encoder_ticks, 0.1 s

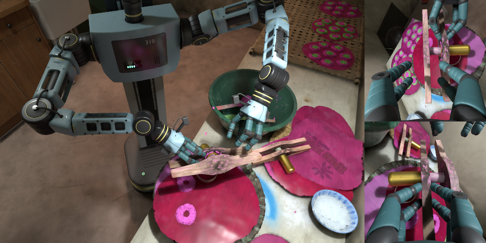R joints 79 29 -92 107 -130 36 -98, 504 101 226, 43 70 -58, 83 -5 56, 10, tips 19 -11 130, 19 15 131, -19 16 131, -19 -11 130. L joints -32 118 25 109 140 -35 -3, 530 227 304, 42 -57 -70, -84 4 -54, 52, tips 19 34 131, 19 -34 131, -19 -34 131, -19 34 131. Torso joints 685. Camera 879 -62 917, -60 18 -78, 29 96 -1
2943,2378,1001,3262,567,2456,935,10,19,-11,130,19,15,131,-19,16,131,-19,-11,130,1687,3388,2330,3287,3644,1651,2018,52,19,34,131,19,-34,131,-19,-34,131,-19,34,131,685

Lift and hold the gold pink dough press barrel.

2941,2380,1003,3264,563,2453,937,0,19,25,103,19,-36,79,-19,-35,81,-19,36,83,1604,3400,2377,3254,3686,1662,1985,42,19,29,131,19,-29,131,-19,-29,131,-19,30,131,685
